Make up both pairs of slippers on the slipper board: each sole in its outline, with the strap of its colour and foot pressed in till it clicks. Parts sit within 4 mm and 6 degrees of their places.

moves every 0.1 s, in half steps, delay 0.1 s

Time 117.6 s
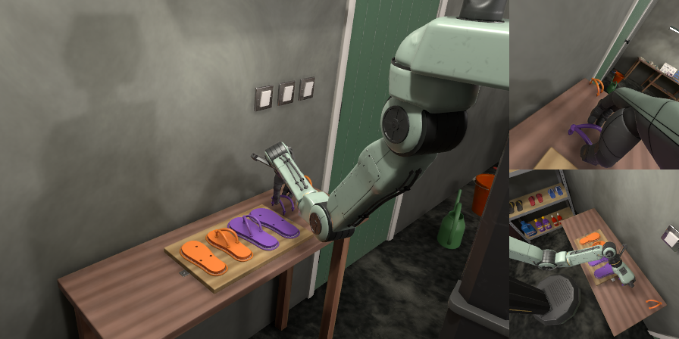C525 R536690598491599510564498577044t520522649i531581650m508589650r487548580e556645487

Rt500503500i499500500m500499500
Rt501510499i499498499m500496499r500500498
Rt501517497i499495498m500493498r500500496
Rt501519496i499491497m500492497
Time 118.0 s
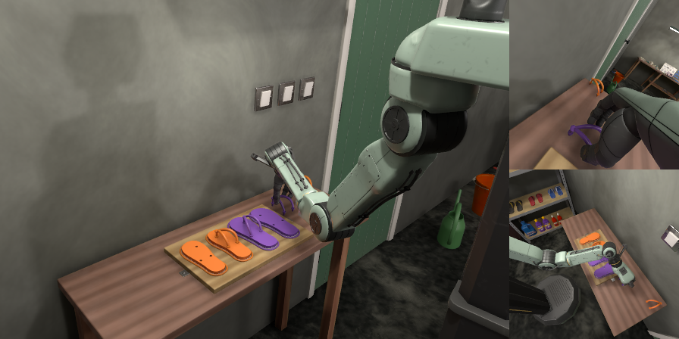C525 R536690598491599510564498577042t519523649i531580650m508588650r487548580e556645487

Rm500492498r500500496
R500494500t501518497i499490498m499491498r500500497
R498486499r500500497
R498474499r500501497
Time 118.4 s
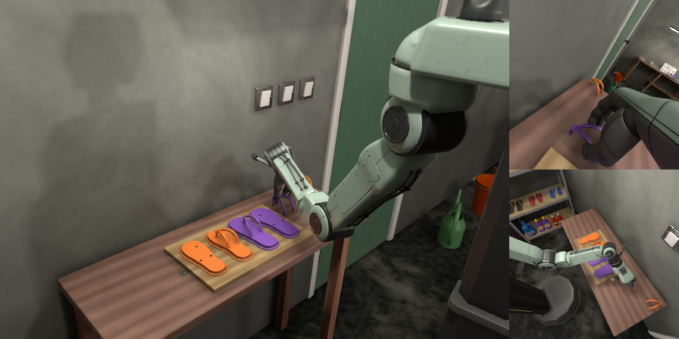C525 R536690598491599510564498576039t519525649i531579649m508587649r487548575e556645487

R500466500r500501497
R500466500
R500474500m500492498r500501497
R500484500
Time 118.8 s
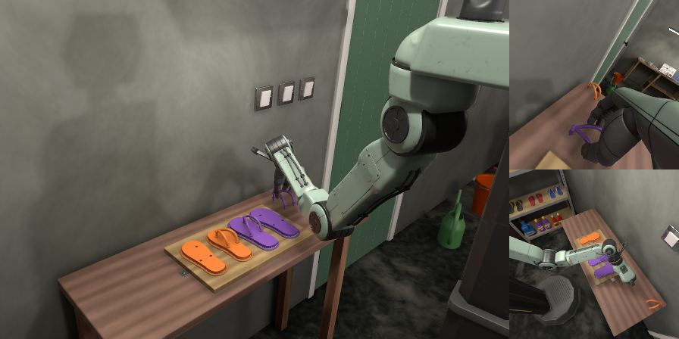C525 R536683598490599510564498576039t519525649i531579650m508587649r487549571e556644487

hold
Rt501518496r500501498
R500500500
hold
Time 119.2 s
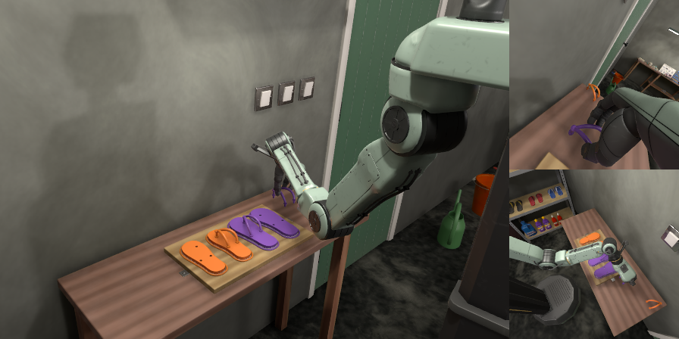C525 R536681598491599510564498577039t519525649i531579650m508587650r487551568e556644488

R498498493
R493494481
R483486458500498500500
R469478430502494501500
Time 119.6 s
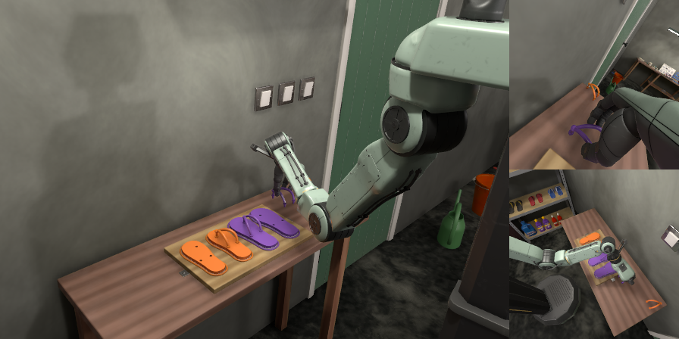C525 R535680595490599510564498577039t519525649i531579650m508587650r487551568e556645487

R462476411502490501500
R460476401500490500500
R463488410500492500500
R471508432
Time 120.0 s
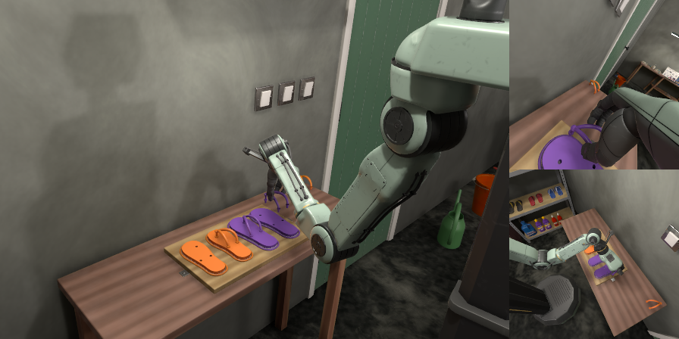C525 R527675576489599511559497581039t519525649i531579650m508587650r487551568e556651474

R482520459497496500500
R493520484497498500500
R498514496
hold
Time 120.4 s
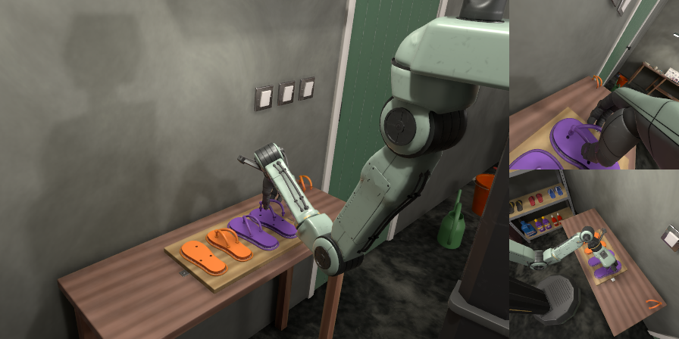C525 R523679568489599511558498582039t519525649i531579650m508587650r487551568e558654466

hold
R499500502
hold
R500500500
hold
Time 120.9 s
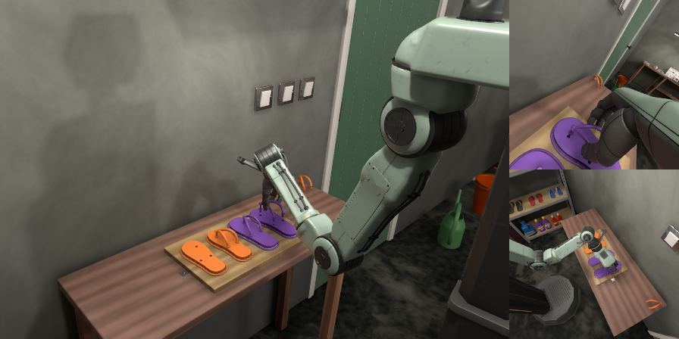C525 R523679568489599510558498582039t519525649i531579650m508587650r487551568e557654466

hold
R500506500
R500514500
R500514500
R500510500
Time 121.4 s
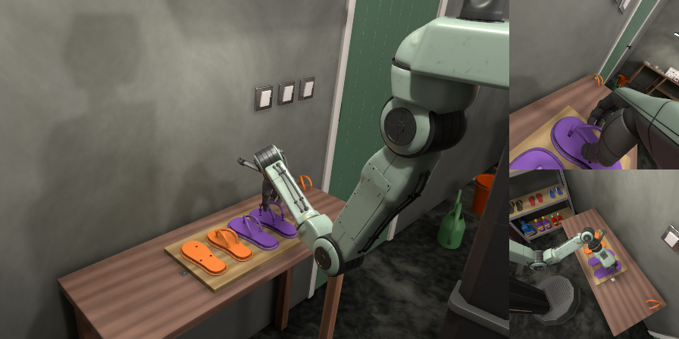C525 R523681568489599510558498582039t519525649i531579650m508587650r487551568e558655466

R500510500
R500512500
R500514500
R500512500
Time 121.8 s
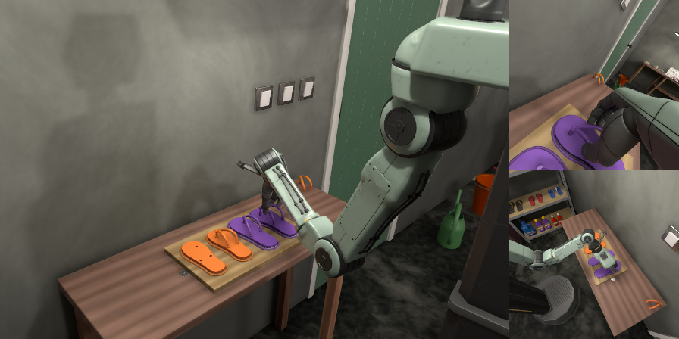C525 R523683568489599510558498582039t519525649i531579650m508587650r487551568e558655465

R500506500
R501502498
hold
hold
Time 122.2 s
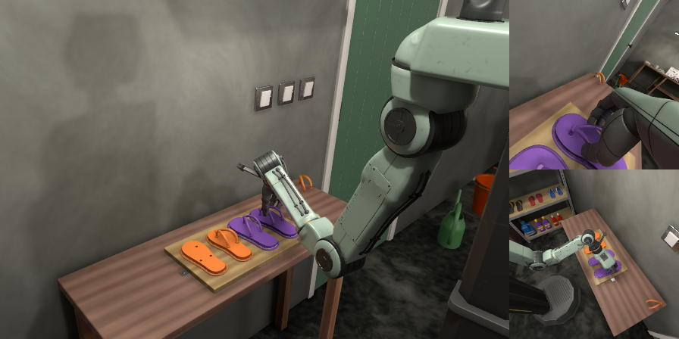C525 R523685568489599510558498582039t519525649i531579650m508587650r487551568e558655465

Rt501513497i499493498m500494498r500501500
Rt500505499i500498499m500498499r500501500
Rt500499500i500501500m500501500r500499500
R500500500r500499500
Rt500499500i500501500m500501500
Ri500501500m500501500
Rt500497500i500503500m500503500
Rt500495500i500507500m500505500r500499503
Rt500496500i500510500r500499506
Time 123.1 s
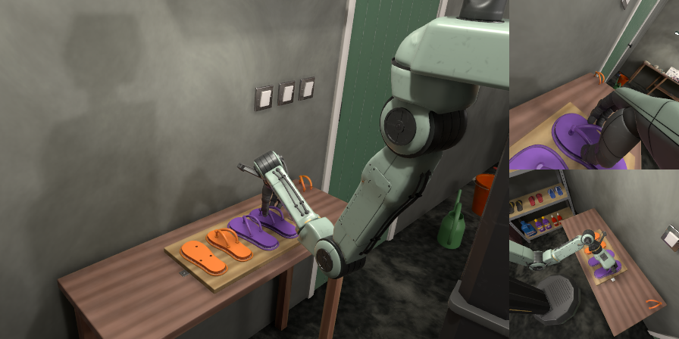C525 R523685568489599510558498582044t519522649i531582650m508590650r487551568e559655465

Rt501500500m500502500r500500508
R500498500502502501500t500502500i500504500m500499500r500499507
R504486495504504508500m500498500r500499506
R508476494505506512500t500501500m500498500
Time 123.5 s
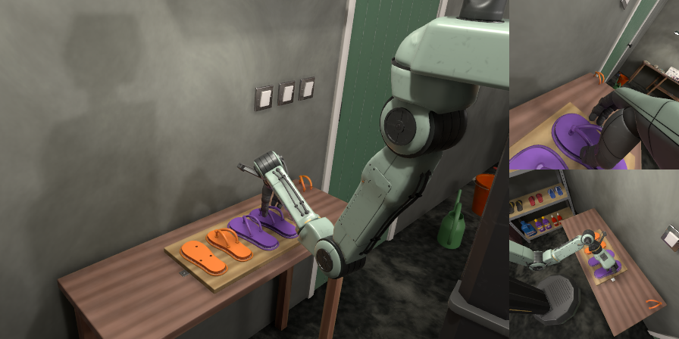C525 R523685568489599511558498581053t519520649i531591650m508594650r487550575e559655465

R509480492505508512500
R509488492505506509500m500499500r500500501
R507494495503504505500
hold
